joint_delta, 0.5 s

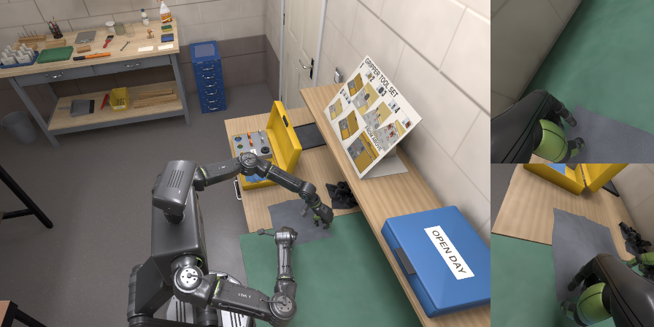R joints 77 26 -94 101 67 -52 20, 442 20 41, -6 -7 -100, 48 87 -9, 8, tips 15 31 125, 15 63 125, 6 44 74, -10 41 66, -21 39 60. L joints 83 19 -99 58 88 -44 4, 644 72 42, -6 3 -100, -81 59 7, 10, tips 15 -29 124, 15 -65 125, 6 -44 75, -10 -40 66, -21 -39 59. Torso joints 394. Base. Camera 207 -699 1397, 8 68 -73, 98 -18 -6

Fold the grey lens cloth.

R489510525492429486689511t500492500i500508500m500500500r500500500l500500500 L540631454677400515765509t501507500i500493500m500500500r500500500l500500500 B500500500
